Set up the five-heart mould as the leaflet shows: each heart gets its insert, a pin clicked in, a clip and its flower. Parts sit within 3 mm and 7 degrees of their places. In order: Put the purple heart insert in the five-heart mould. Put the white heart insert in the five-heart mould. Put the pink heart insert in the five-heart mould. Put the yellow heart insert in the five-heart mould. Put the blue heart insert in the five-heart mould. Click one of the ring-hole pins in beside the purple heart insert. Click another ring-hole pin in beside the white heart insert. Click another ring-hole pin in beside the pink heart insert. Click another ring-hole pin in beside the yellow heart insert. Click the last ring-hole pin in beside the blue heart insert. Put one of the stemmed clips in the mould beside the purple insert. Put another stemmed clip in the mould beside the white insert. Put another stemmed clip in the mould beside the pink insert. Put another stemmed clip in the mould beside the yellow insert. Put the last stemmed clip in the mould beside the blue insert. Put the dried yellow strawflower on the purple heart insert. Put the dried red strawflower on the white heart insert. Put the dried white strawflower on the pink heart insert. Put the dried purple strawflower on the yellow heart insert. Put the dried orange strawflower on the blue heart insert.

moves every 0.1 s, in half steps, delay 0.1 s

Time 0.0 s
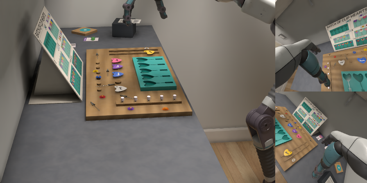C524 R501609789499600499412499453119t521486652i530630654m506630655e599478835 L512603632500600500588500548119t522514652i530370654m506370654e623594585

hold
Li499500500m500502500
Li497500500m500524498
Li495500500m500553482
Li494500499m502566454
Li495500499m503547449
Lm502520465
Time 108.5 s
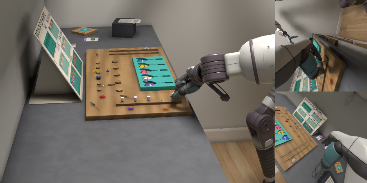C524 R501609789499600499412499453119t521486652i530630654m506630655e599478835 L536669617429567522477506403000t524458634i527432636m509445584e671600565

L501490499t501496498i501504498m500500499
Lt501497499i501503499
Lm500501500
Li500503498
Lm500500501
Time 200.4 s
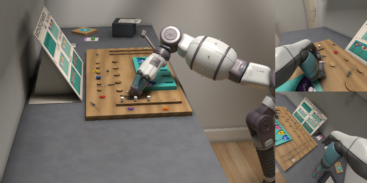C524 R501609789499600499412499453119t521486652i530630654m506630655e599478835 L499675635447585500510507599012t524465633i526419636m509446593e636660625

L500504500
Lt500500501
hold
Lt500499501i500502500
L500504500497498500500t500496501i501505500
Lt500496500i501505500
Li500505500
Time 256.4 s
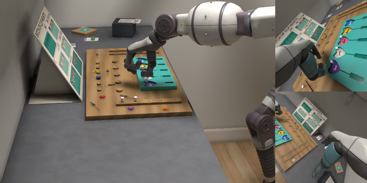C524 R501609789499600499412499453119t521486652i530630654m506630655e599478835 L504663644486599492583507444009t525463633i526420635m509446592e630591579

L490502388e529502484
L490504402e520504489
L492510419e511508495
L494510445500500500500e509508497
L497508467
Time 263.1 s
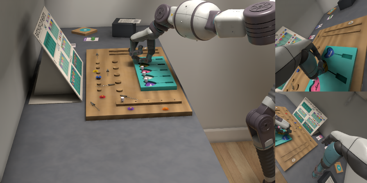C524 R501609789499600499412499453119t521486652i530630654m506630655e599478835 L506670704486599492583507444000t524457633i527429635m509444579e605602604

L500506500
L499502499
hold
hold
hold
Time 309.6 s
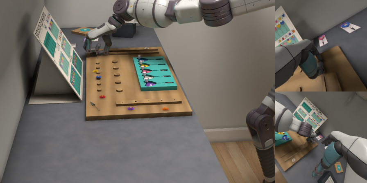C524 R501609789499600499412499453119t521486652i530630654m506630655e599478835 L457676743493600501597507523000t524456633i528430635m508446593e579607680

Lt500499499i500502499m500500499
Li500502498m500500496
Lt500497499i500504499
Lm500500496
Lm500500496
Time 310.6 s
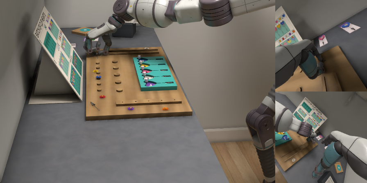C524 R501609789499600499412499453119t521486652i530630654m506630655e599478835 L457676743493600501597507523000t524457633i527431636m509445584e579606680

L512474492500508500500
L527468482500518500500
L552468468500534500500
L572470454500548500500e520498349
L589468443501560499500e532490335
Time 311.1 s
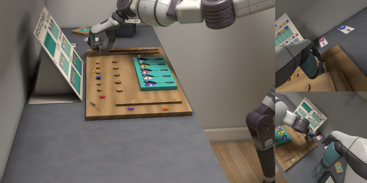C524 R501609790499600499412499453119t521486652i530630654m506630655e599478835 L465669739492600501600508504000t524456633i528431636m509446583e582606655

L599468439500568497500e544488340
L605480436502570496500e551486353
L605492436502572496500
L604498435502572496500
L605502436502572496500
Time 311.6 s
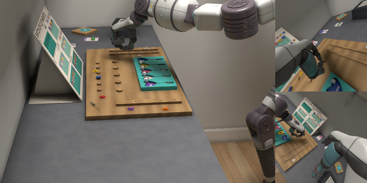C524 R501609789499600499412499453119t521486652i530630654m506630655e599478835 L490663724493600504586508449000t524456633i528431636m509446583e593603623

L605506436502572496500
L602512436502570496500
L591522445502562496500
L576530455502552496500e538526470
L553526469502538496500e523518484
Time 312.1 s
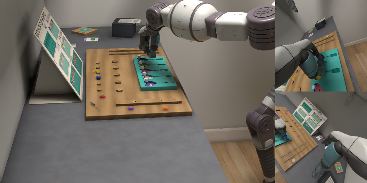C524 R501609789499600499412499453119t521486652i530630654m506630655e599478835 L519667707496600506534507406000t524456633i528431635m509446583e611607601

L532516481500524497500
L516510491499512496500
Li500502499
Lt501498499m500500501
hold
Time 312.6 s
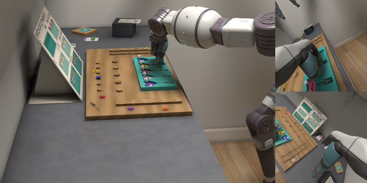C524 R501609789499600499412499453119t521486652i530630654m506630655e599478835 L526670703498600507520507402000t524456633i528431635m509446583e612609600

L500500500m500500502
L499500501502488496500
L497502500502476493500
L496502498503472494500
L497498500502476496500
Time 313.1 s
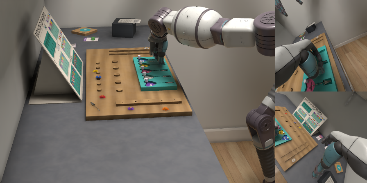C524 R501609789499600499412499453119t521486652i530630654m506630655e599478835 L525670703501600507529507404000t524456633i527431635m509446585e613608599

L499498501500486497500
hold
hold
L500500500501500501500
hold
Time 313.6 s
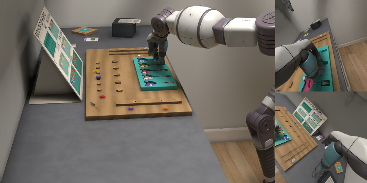C524 R501609789499600499412499453119t521486652i530630654m506630655e599478835 L525670703502600508540507408000t524456633i527431635m509446585e614608598

L500502500
L500506500
L500510500
L500510500
L500510500e499498501
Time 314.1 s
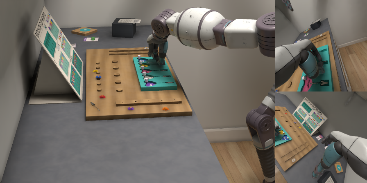C524 R501609789499600499412499453119t521486652i530630654m506630655e599478835 L525671703502600509540507408000t524456633i527431635m509446585e614609598

hold
hold
hold
Lt500499499i500501500
L500498500t500499500i500501500
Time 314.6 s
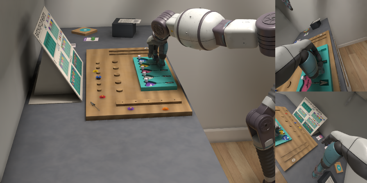C524 R501609789499600499412499453119t521486652i530630654m506630655e599478835 L525672703502600509540507408000t524456633i527431636m509446585e614609598

Lt500501500i500499500
hold
Lt500502500i500498500
Lt500504500i499494500m500500503
Li499494500m500500506
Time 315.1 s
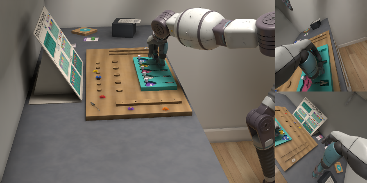C524 R501609789499600499412499453119t521486652i530630654m506630655e599478835 L525672703502600509540507408001t524458633i527428636m509446586e614608598

Lt500502500m500500506
L500498500t500499500i500499500
L500492500t500502500i500497500m500500502
L497484497m500500502
L492474486500494500500t500502500
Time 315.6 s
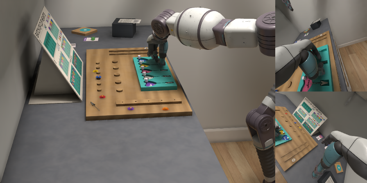C524 R501609789499600499412499453119t521486652i530630654m506630655e599478835 L525670703502600509540507408007t524461633i527422636m509446592e614608598

L482470470500484500500
L466468444500470500500
L451468422500458500500e521466467
L440480405499450501500e525468465
L435494396499444501500e525478471
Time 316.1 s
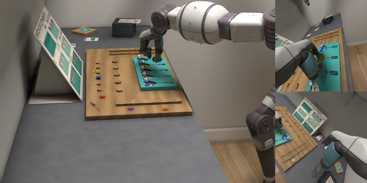C524 R501609789499600499412499453119t521486652i530630654m506630655e599478835 L516662689500600509562507422008t524462633i526422636m509446593e617602592

L434502395499442501500e522484477
L434502395499442501500e515490483
L432502393499440501500e510494490
L431500392497440503500e503498497
L432500393497442503500e496500504
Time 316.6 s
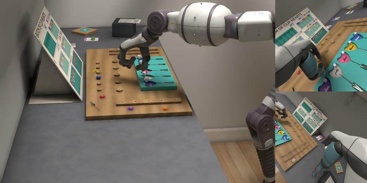C524 R501609789499600499412499453119t521486652i530630654m506630655e599478835 L496662656495600507596507471008t524462633i526421636m509446593e622598587

L434502395496442501500e488504511
L431500395496440501500e478502518
L431502395496440501500e471502525
L431508392496440501500e464504534
L432514396496442501500e456504544
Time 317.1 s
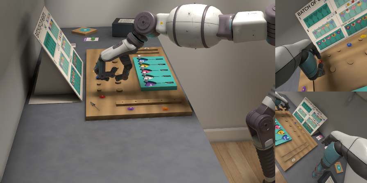C524 R501609789499600499412499453119t521486652i530630654m506630655e599478835 L478663627493600503596506526008t524462633i526421636m509446593e615598593

L440526411496450501500e455510548
L451532425496458501500e456512550
L466528450496470501500e466510540
L480516470496482501500
L492510486496492501500
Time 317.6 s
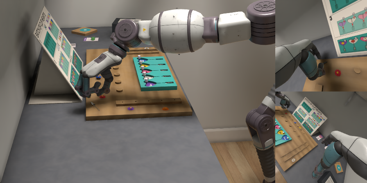C524 R501609789500600500412499453119t521486652i530630654m506630655e599478835 L467669608493600500582506557008t524462633i526421636m509446593e606600603

hold
hold
hold
L500512500
L499522501
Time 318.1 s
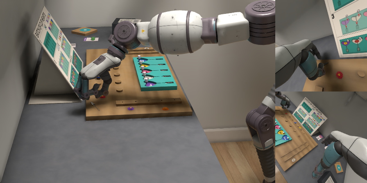C524 R501609789499600499412499453119t521486652i530630654m506630655e599478835 L466670608493600498582507558008t524462633i526421636m509446593e605601604

L500528503
L501526501
L500522500
L500514500
hold
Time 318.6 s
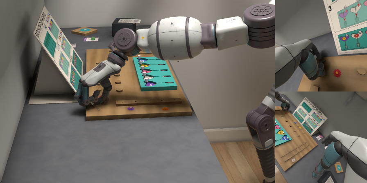C524 R501609789499600499412499453119t521486652i530630654m506630655e599478835 L466676608493600498582507557008t524462633i526421636m509446593e605604606

L500504500
Lt500498500i500502499
Lt500495501i500505500
L500504500t500495500i500505500
Li500505500
Lt500497500i501505500
